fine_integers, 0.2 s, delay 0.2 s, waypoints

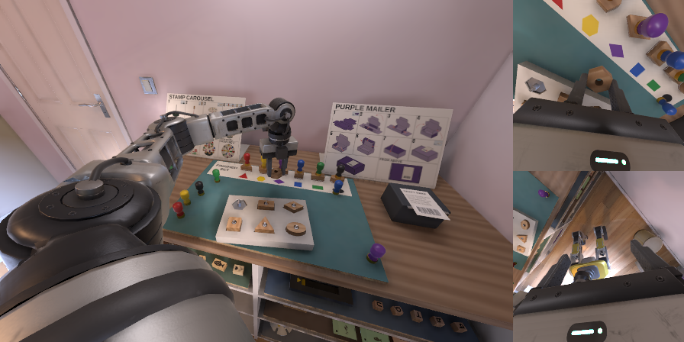R 301 -160 394, 0 0 -100, 0 -100 0, 110. L 462 395 96, 1 1 -100, 88 -48 0, 39. Base. Head 50 35. Camera 97 67 441, 53 63 -57, 76 -64 0
30135,-16020,39361,-31413,5,16,11000,46209,39468,9633,-26985,-16062,-171,3906,0,0,0,8706,6107

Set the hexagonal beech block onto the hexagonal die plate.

30124,-16031,39411,-31416,5,-1,11000,34171,39149,9633,-26139,-17463,-20,2909,-13,-4,0,8631,6126
